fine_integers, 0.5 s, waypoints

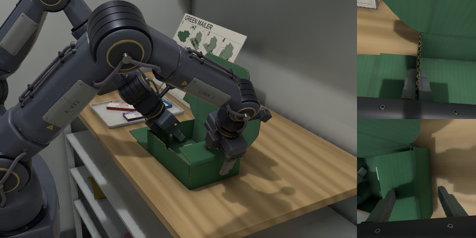R 542 -207 876, 9 49 -87, 4 -87 -49, 72. L 562 26 823, 62 2 -78, 4 -100 0, 2. Base. Camera 17 -1002 1411, 42 80 -42, 89 -46 0
54186,-20684,87611,-26302,-184,-1280,7186,56206,2634,82341,-29533,-519,-10268,230,0,0,0

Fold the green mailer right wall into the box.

54262,-18774,86409,-28385,-1,-5129,4966,56035,2639,81385,-29606,-470,-10142,0,2,-2,7
